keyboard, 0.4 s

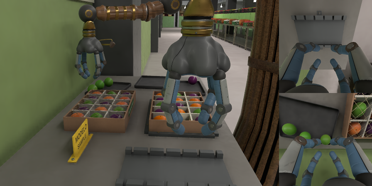R -235 270 1243, 0 100 0, -77 0 -64, 47, tips 0 -34 179, 34 0 179, 0 33 179, -33 0 179. L 110 215 514, 0 100 0, 77 0 64, 55, tips 0 37 179, 37 0 179, 0 -37 178, -37 0 179. Camera 1195, 0 28 96, 100 0 0

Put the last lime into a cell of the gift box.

R> f18 s1 q2
